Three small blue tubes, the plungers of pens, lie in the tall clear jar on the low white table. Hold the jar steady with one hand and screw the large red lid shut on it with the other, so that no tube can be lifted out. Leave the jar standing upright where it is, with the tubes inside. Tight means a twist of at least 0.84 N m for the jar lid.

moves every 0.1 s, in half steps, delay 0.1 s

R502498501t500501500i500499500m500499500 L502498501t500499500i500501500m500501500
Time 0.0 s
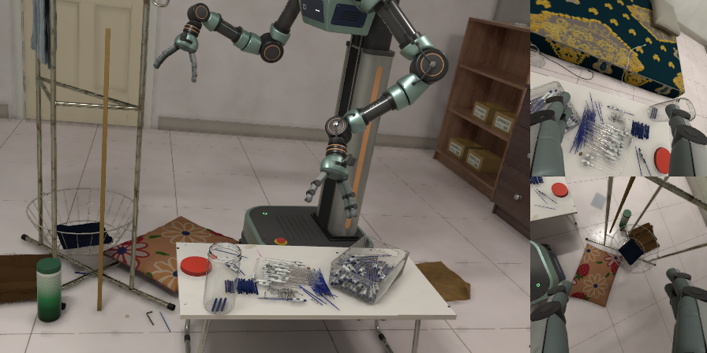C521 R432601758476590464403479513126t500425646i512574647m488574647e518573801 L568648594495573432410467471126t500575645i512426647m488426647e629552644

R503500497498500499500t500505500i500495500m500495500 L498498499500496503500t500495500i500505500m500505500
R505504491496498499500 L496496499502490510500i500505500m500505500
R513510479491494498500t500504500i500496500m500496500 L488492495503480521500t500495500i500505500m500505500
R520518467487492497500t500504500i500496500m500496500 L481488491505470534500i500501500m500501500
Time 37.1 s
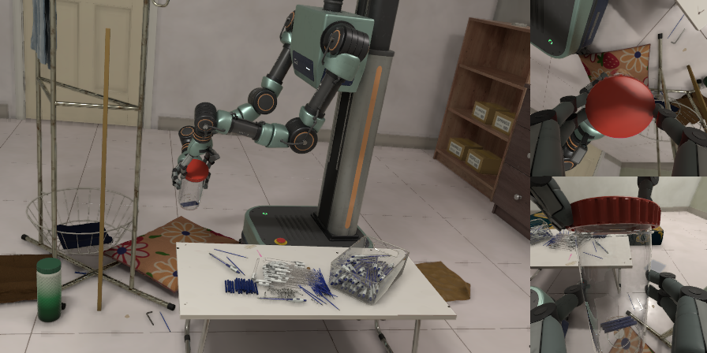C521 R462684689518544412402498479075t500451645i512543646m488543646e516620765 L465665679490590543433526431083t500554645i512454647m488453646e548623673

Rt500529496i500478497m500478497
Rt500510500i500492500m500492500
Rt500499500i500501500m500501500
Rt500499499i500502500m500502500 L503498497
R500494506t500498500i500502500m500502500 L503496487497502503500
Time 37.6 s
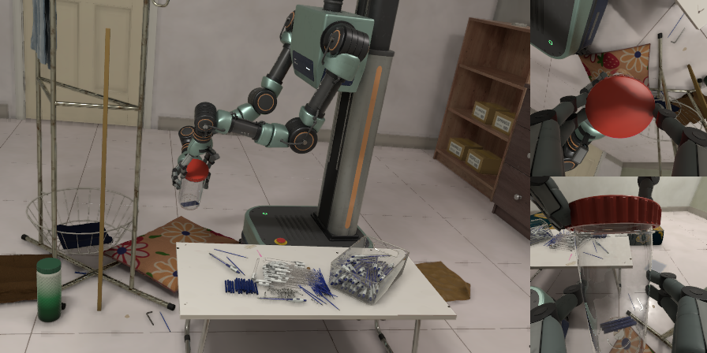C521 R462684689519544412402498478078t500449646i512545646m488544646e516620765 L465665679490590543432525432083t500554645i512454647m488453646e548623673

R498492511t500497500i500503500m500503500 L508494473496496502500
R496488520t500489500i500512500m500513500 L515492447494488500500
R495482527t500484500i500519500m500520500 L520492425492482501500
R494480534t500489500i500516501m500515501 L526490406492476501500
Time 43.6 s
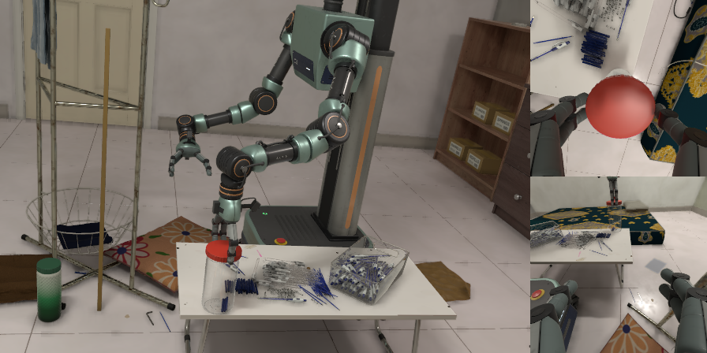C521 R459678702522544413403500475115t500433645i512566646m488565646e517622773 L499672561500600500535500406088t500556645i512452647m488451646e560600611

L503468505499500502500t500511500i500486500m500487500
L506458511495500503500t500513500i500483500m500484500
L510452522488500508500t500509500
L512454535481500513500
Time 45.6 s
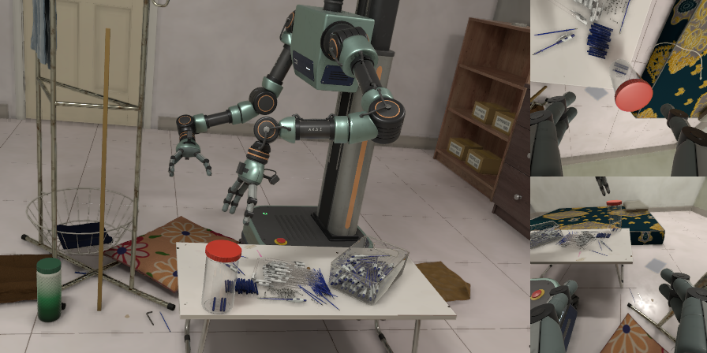C521 R459677702522544413403500475115t500433645i512566646m488565646e517622773 L505655578479593470537479409118t500568646i512433647m488433646e595585601

hold
hold
hold
hold
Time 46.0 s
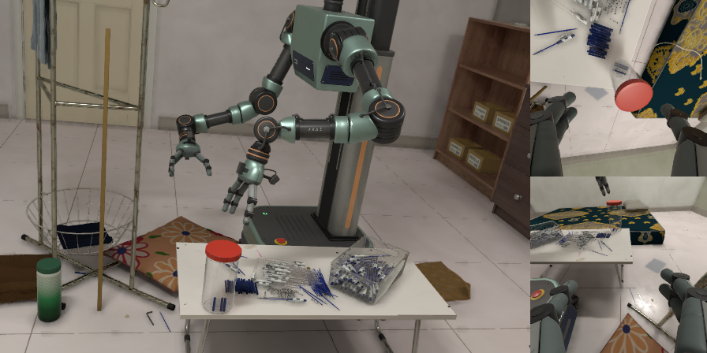C521 R459677702522544413403500475115t500433645i512566646m488565646e517622773 L505655578479593470537479409118t500568646i512433647m488433646e595585601

done
